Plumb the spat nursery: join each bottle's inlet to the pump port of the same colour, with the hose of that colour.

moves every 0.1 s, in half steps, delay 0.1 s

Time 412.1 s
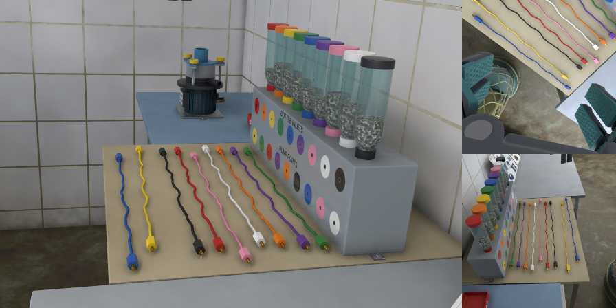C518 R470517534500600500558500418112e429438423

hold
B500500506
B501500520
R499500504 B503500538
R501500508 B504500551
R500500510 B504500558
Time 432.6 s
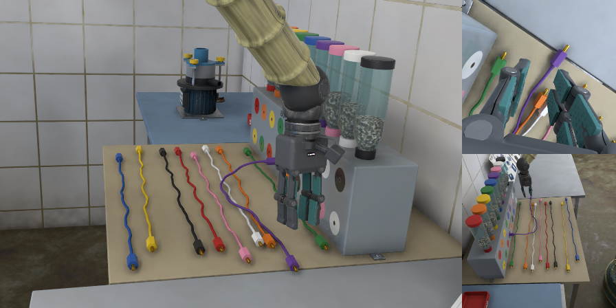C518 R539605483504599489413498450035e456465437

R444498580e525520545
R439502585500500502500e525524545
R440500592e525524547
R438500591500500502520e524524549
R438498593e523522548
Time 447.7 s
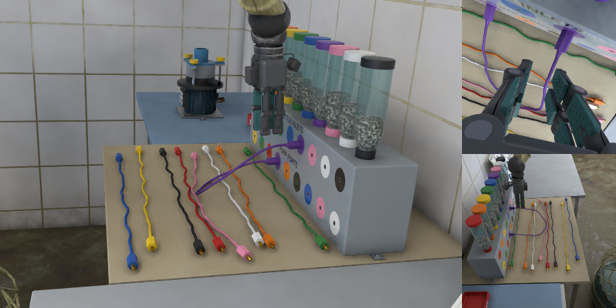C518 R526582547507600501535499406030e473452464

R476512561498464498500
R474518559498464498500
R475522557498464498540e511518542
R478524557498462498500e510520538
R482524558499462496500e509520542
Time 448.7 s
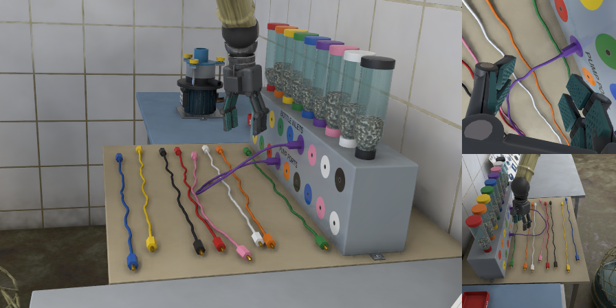C518 R515592578511599503586492450070e478460489

R493524558499464496500e505530543
R494522560499464496500e504530549
R496524560499464496500e502530547
R498522561499464496500e501528545
R498524561499464496500e500534547
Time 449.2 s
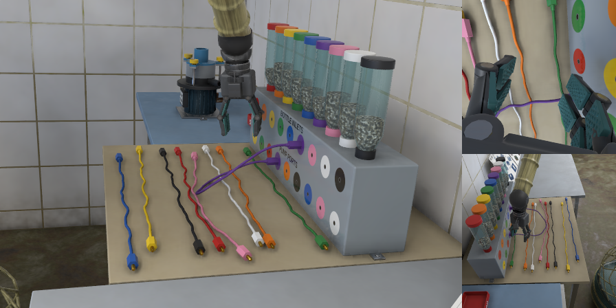C518 R514599595512599505598489482070e479468501

R500522561501466496500
R499526559499466496500
R499528555499464496500
R498532548498466498500
R501538533500480498500e498544522
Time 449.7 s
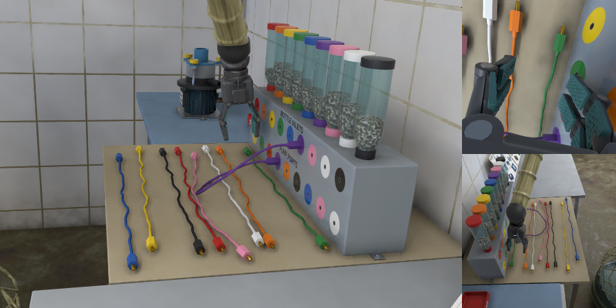C518 R513606611513599508598486516070e479477514

R499540516e499538518
R501526504
hold
hold
hold
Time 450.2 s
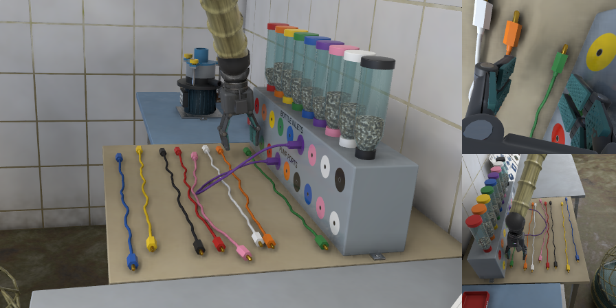C518 R514613616513599509596485525070e478484518

hold
hold
R498500500
hold
R500500498
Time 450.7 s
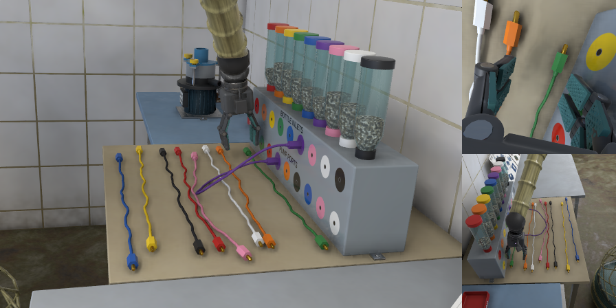C518 R513613616513599509596485525070e478484518

hold
R500500500
hold
R506502503500500500460
R517506505500500500460
R525508506500500502460
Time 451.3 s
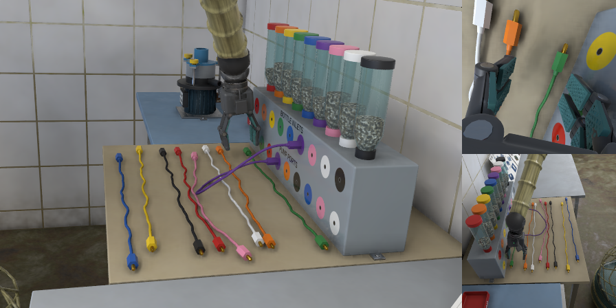C518 R514614616513599509596485525069e478485518

R527510506
R522510504
R510508502500502500500
R504508503
R502514502
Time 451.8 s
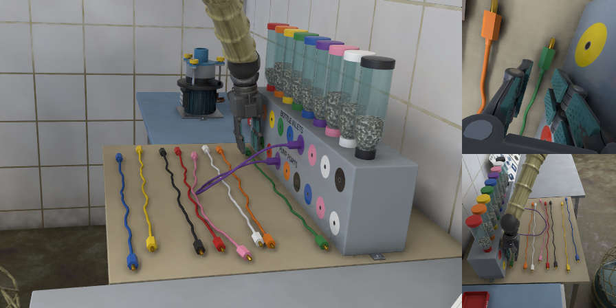C518 R520616617512599509596486524029e478489520

R502520502e499522504
R502522502
R498516500499500504500
R492508499498500510500
R486502498495500515500
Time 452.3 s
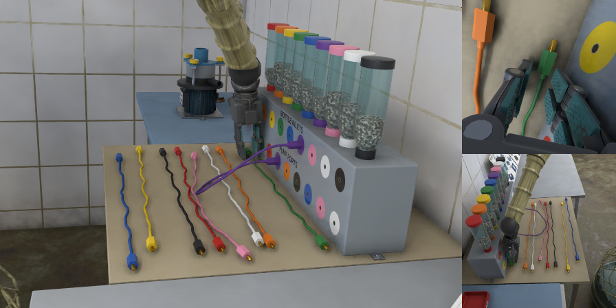C518 R520621617511599508596488524029e478494521

R487502496495500517500
R490500498496500513500
R494502499
R498500502500500502500
hold
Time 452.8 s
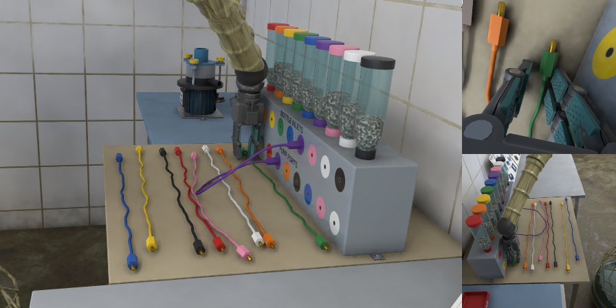C518 R517621617499600505597500524029e477498522

hold
R500500500
R500502500500500500486
hold
hold
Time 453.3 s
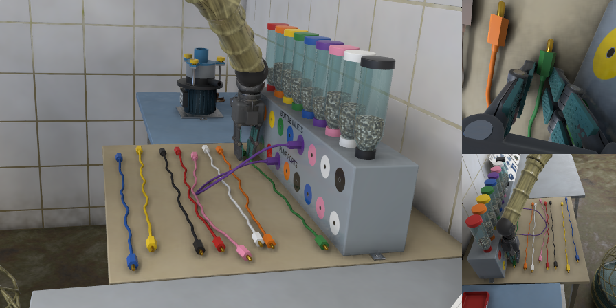C518 R517622617499600505597500524018e477498522

hold
R500496500
R500478500
R498460500
R489454494500512500500e506464477
R477458490500526500491
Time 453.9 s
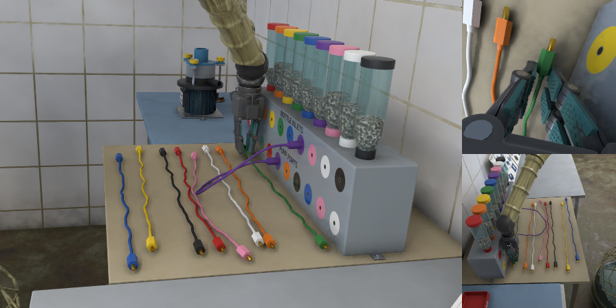C518 R517616616499600505597500523017e478495521

R466464484500534500491
R458470483500536500491
R457476481500538502500
R459482479500538502500e501460484
R467488480500536502500e500470486
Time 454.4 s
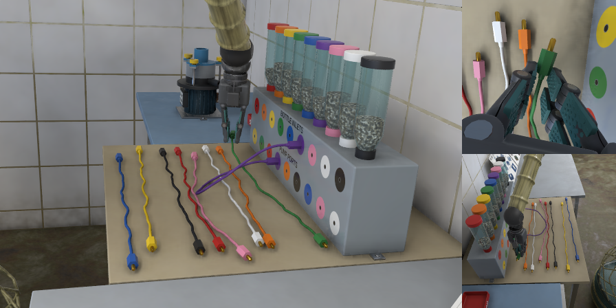C518 R508608613501600506600500494017e479481515

R474492484500538502500e499474494
R482494489498538502500e498478502
R485498491498538500500e497482504
R489498492500538500500
R490500488500538500500
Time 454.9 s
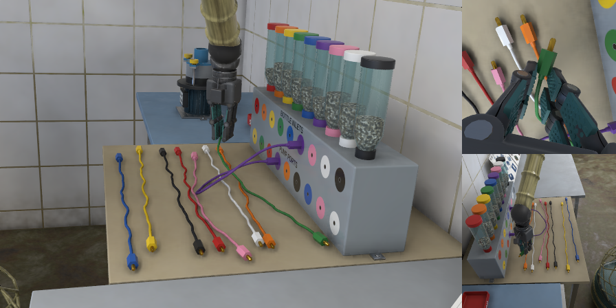C518 R502606608502600505591500459016e479474514

R490500488500536500500
R491498492500538500500
R493500495500538502500e497488508
R497502495498538502500e497492508
R502504498498538500500
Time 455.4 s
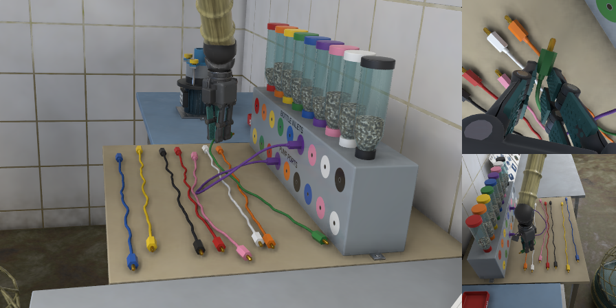C518 R499607606504600504569500427016e478469516

R508504503500538500500
R518506513500536500500e497508518
R529510519500536500500e498520522
R533512520500538500500e498522526
R534514518500536498500e496518524
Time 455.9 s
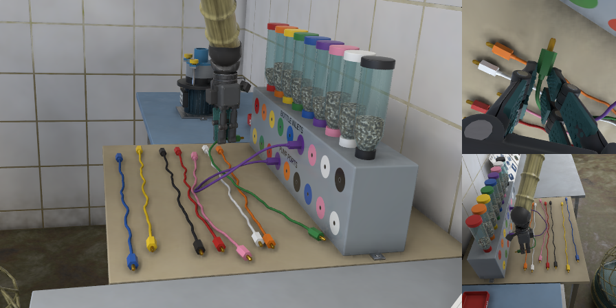C518 R504609608505600502539500408016e477470520

R530518513500524498500
R527518506500512500500
R518512503500504500500
hold
hold
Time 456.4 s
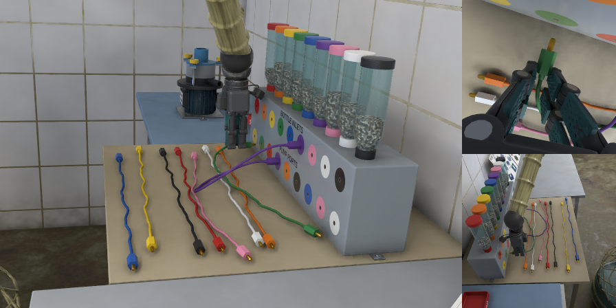C518 R511613611505600501524500403016e476476525

R498498500
hold
hold
R504500503
R509500508
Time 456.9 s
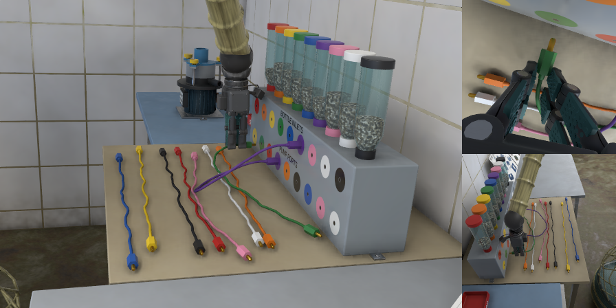C518 R511613611505600501524500403016e476476525

R511500510500502498500
R513500508
R511498506
R510498504
R510500504
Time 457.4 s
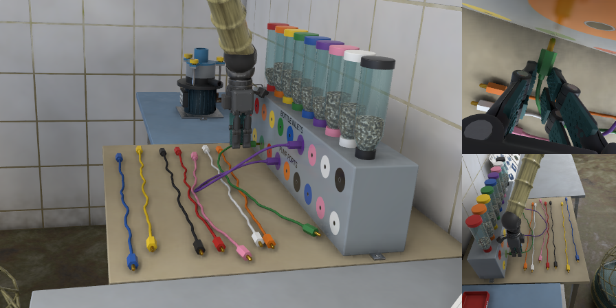C518 R514613613506600501523500403016e476478526

R510500504
R512500502500500498500
R512500502501500496500
R513500504503500494500
R517500505503500494500
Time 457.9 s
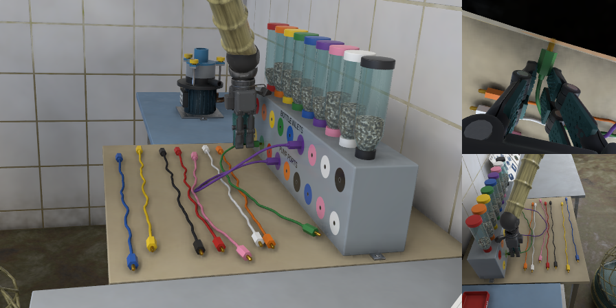C518 R516613613507600501523500403016e476479527

R520500503501500494500e500504498
R524500504501500492500
R528498505
R532498505
hold
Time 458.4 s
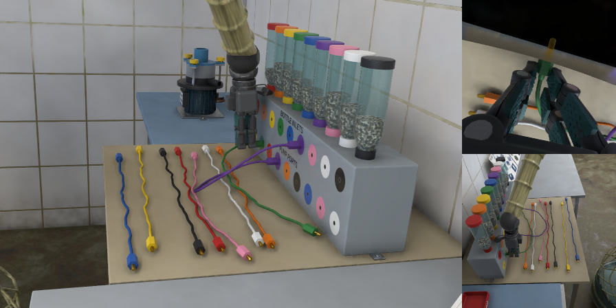C518 R518613614509600502523500403017e476480528

hold
hold
R516500503
R510500502
R506500501
R504500501501500496513
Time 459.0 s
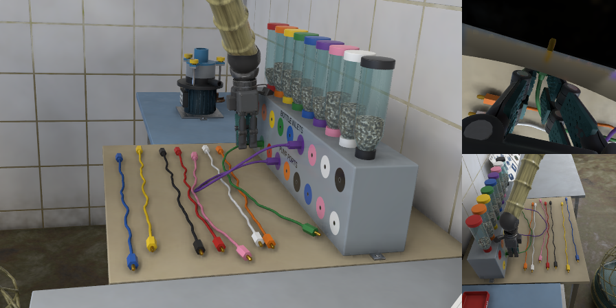C518 R518613614510600502523500403016e476479528

hold
hold
hold
R498496500
R488482498
